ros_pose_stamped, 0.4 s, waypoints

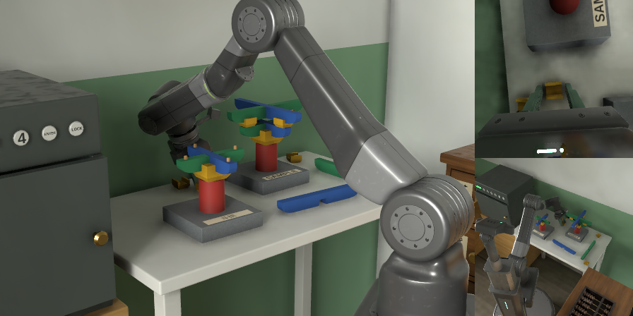R 619 -277 800, -17 -33 -93, -89 46 0, 46. Base. Camera -103 1054 1310, 41 -87 -28, -90 -43 -1
pose: {position: {x: 0.6192, y: -0.2765, z: 0.8003}, orientation: {x: 0.511, y: -0.838, z: 0.099, w: 0.162}}
gripper: {position: 0.0460}
base: {forward: 0.0000, left: 0.0000, turn_left: 0.000}

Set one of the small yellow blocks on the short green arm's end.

pose: {position: {x: 0.6193, y: -0.2777, z: 0.7984}, orientation: {x: 0.511, y: -0.838, z: 0.101, w: 0.161}}
gripper: {position: 0.0060}
base: {forward: -0.0001, left: 0.0001, turn_left: 0.000}
